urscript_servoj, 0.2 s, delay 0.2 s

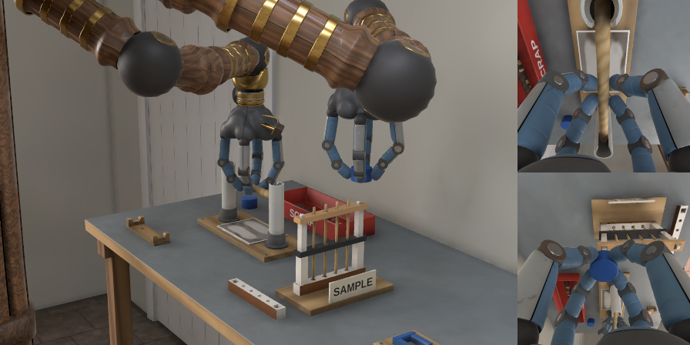R joints 63 64 -93 113 65 -98 -74, 600 -294 228, 0 0 -100, -54 84 0, 32, tips 0 -24 178, 25 0 178, 0 27 178, -26 0 178. L joints -72 61 97 96 -60 -87 5, 629 39 124, 0 0 -100, -84 -54 0, 26, tips 0 23 179, 23 -1 179, 2 -23 179, -23 1 178. Torso joints 515. Base. Camera -627 -1276 676, 67 69 -28, 72 -70 0
servoj([1.0963, 1.1142, -1.6156, 1.9809, 1.1284, -1.7114, -1.2834]) # right
rq_move(214) # right
set_thumb([0.000, -0.024, 0.178]) # right
set_index([0.025, 0.000, 0.178]) # right
set_middle([0.000, 0.027, 0.178]) # right
set_ring([-0.026, 0.000, 0.178]) # right
servoj([-1.2480, 1.0640, 1.6919, 1.6791, -1.0492, -1.5155, 0.0954]) # left
rq_move(221) # left
set_thumb([0.000, 0.023, 0.179]) # left
set_index([0.023, -0.001, 0.179]) # left
set_middle([0.002, -0.023, 0.179]) # left
set_ring([-0.023, 0.001, 0.178]) # left
set_torso([0.515])
set_base([0.000, 0.000, 0.0000])

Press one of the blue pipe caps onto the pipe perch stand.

rq_move(233) # right
set_thumb([-0.002, 0.002, 0.163]) # right
set_index([-0.013, -0.001, 0.150]) # right
set_middle([-0.001, -0.010, 0.155]) # right
set_ring([0.014, 0.000, 0.150]) # right
servoj([-1.2486, 1.0637, 1.6920, 1.6786, -1.0496, -1.5148, 0.0964]) # left
rq_move(188) # left
set_thumb([0.000, 0.037, 0.179]) # left
set_index([0.038, 0.000, 0.179]) # left
set_middle([0.000, -0.038, 0.179]) # left
set_ring([-0.038, 0.000, 0.178]) # left
